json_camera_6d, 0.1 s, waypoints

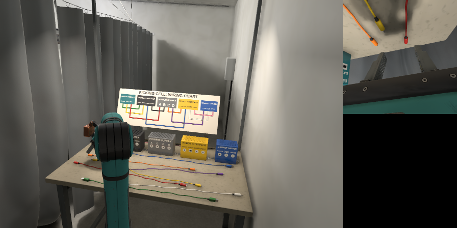R -474 208 1310, -61 72 33, -17 29 -94, 60. Base. Camera 721, 3 -95 -31
{"arm": {"position": [-0.474, 0.208, 1.310], "rotation": [0.772, 0.633, 0.056, -0.168, 0.288, -0.943], "gripper": 0.060}, "base": [0.000, 0.000, 0.000]}

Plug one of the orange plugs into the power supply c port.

{"arm": {"position": [-0.492, 0.216, 1.407], "rotation": [0.837, 0.546, 0.031, -0.160, 0.299, -0.941], "gripper": 0.060}, "base": [0.000, 0.000, 0.000]}
